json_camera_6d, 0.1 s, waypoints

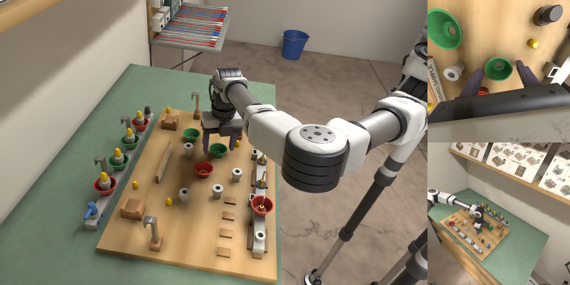R 15 14 922, -9 76 64, 97 -9 24, 70. Base. Camera 652, 9 -76 -64
{"arm": {"position": [0.015, 0.014, 0.922], "rotation": [-0.245, -0.642, 0.726, 0.965, -0.092, 0.244], "gripper": 0.070}, "base": [0.000, 0.000, 0.000]}

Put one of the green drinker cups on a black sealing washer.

{"arm": {"position": [0.014, 0.017, 0.924], "rotation": [-0.244, -0.639, 0.730, 0.966, -0.090, 0.243], "gripper": 0.070}, "base": [-0.001, 0.000, 0.001]}
